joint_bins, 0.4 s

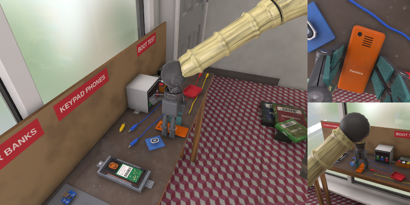R joints 142 35 26 109 -54 -58 31, 707 -270 797, 0 0 -100, 13 -99 0, 64. Torso joints 397. Camera 458 254 1343, 43 -68 -59, -85 -52 -2

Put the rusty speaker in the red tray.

129 121 138 121 137 119 130 78 129
